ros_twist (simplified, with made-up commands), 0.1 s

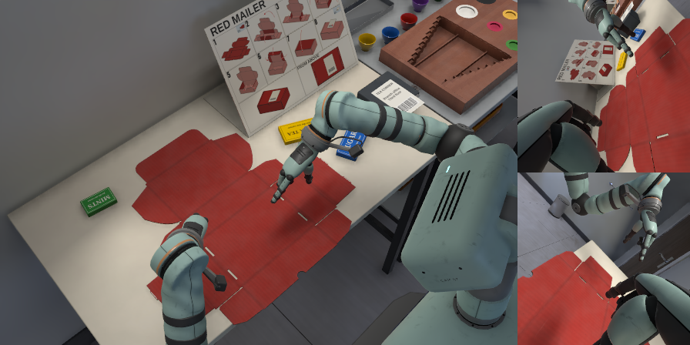R 492 -91 124, 2 14 -99, 12 98 14, 61, tips 13 -11 103, 13 89 104, 5 36 63. L 522 158 168, 31 3 -95, -52 84 -14, 60, tips 13 11 103, 13 -88 104, 5 -37 63. Base. Camera 33 432 1116, 44 -41 -80, -69 -72 -1

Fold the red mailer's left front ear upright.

right_twist: {linear: {x: 0.000, y: 0.000, z: 0.000}, angular: {x: 0.00, y: 0.00, z: 0.00}}
right_gripper: {position: 0.061}
right_thumb: {thumb_x: 0.000, thumb_y: 0.000, thumb_z: 0.000}
right_index: {index_x: 0.000, index_y: 0.000, index_z: 0.000}
right_middle: {middle_x: 0.000, middle_y: 0.000, middle_z: 0.000}
left_twist: {linear: {x: -0.160, y: -0.013, z: -0.130}, angular: {x: -0.10, y: 0.41, z: -1.08}}
left_gripper: {position: 0.060}
left_thumb: {thumb_x: 0.000, thumb_y: 0.000, thumb_z: 0.000}
left_index: {index_x: 0.000, index_y: 0.000, index_z: 0.000}
left_middle: {middle_x: 0.000, middle_y: 0.000, middle_z: 0.000}
cmd_vel: {linear: {x: 0.000, y: 0.000}, angular: {z: 0.00}}
